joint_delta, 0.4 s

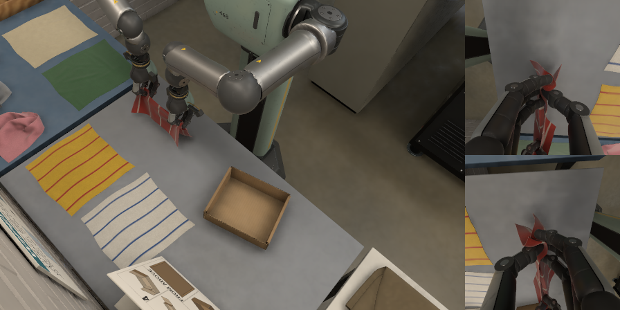R joints 100 50 -120 136 -69 -11 -4, 347 -222 117, 0 0 -100, -100 6 0, 0, tips 0 -7 143, 23 -4 143, 0 11 147, -23 -2 145. L joints 97 1 -110 112 -69 -2 16, 360 -45 117, 1 0 -100, 100 -6 1, 0, tips 0 8 144, 23 6 143, 0 -9 147, -23 0 144. Torso joints 788. Base. Camera 903 499 1202, -44 -26 -86, -62 78 8

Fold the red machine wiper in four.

R547512524551467549545499t500509495i500499500m500491497r500495497 L553502521546500542545500t500487493i500501500m500509497r500504498 T499 B500500500
